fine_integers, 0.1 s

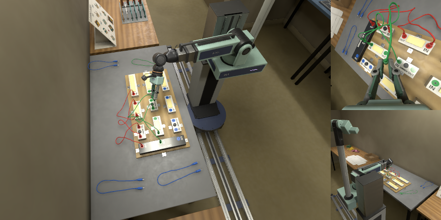R 229 -585 178, 56 -28 -78, -78 -51 -37, 12. Base. Camera 881 -663 1096, -50 12 -86, 22 98 0
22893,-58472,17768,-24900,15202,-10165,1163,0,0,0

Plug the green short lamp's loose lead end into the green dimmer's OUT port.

17998,-56453,15634,-27142,12745,-11086,0,-2,1,1
